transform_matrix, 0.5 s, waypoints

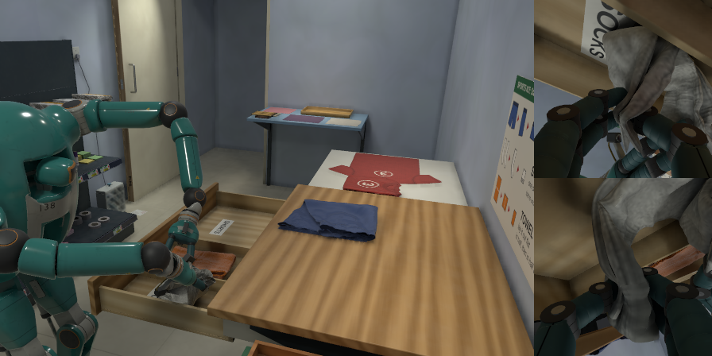R 604 -15 814, 13 73 -68, -87 41 28, 0, tips 0 -7 146, 12 4 147, -12 6 147. L 509 7 818, 6 -78 -62, 91 30 -28, 0, tips 0 8 146, 12 -4 147, -12 -4 147. Base. Camera 1058 -954 1476, -26 91 -33, 96 29 3
right matrix: -0.483 -0.866 0.130 0.604 -0.549 0.415 0.726 -0.015 -0.683 0.279 -0.675 0.814; gripper: 0.000; thumb: 0.000 -0.007 0.146; index: 0.012 0.004 0.147; middle: -0.012 0.006 0.147
left matrix: -0.406 0.912 0.059 0.509 0.553 0.296 -0.779 0.007 -0.728 -0.283 -0.624 0.818; gripper: 0.000; thumb: 0.000 0.008 0.146; index: 0.012 -0.004 0.147; middle: -0.012 -0.004 0.147
base: 0.000 0.000 0.000

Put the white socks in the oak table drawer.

right matrix: -0.483 -0.866 0.130 0.604 -0.548 0.414 0.726 -0.015 -0.683 0.279 -0.675 0.814; thumb: 0.000 0.020 0.130; index: 0.012 -0.019 0.135; middle: -0.012 -0.016 0.136
left matrix: -0.589 0.805 0.064 0.529 0.505 0.429 -0.749 0.006 -0.630 -0.409 -0.660 0.809; thumb: 0.000 -0.019 0.130; index: 0.012 0.018 0.135; middle: -0.012 0.018 0.135
